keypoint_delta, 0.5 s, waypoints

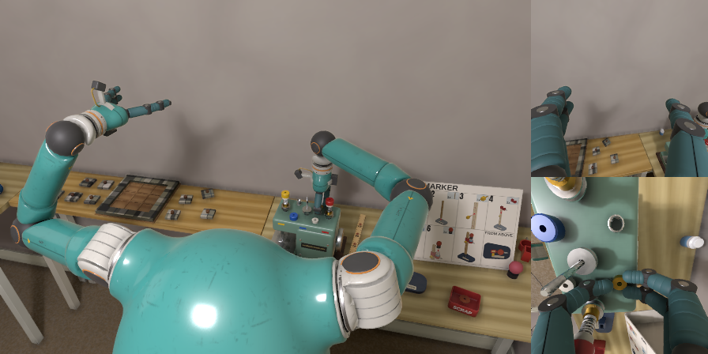R 141 825 966, 0 100 -1, 30 0 95, 11, tips 0 -17 129, 12 12 131, -12 11 131. L -327 418 924, 40 7 91, 91 2 -40, 126, tips 0 75 145, 12 -74 147, -12 -74 147. Base. Camera 985, -2 59 81, 100 4 0

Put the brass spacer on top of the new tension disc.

R500469500503500510497500489t500505498i500497498m500499498 L500500500 B500500500
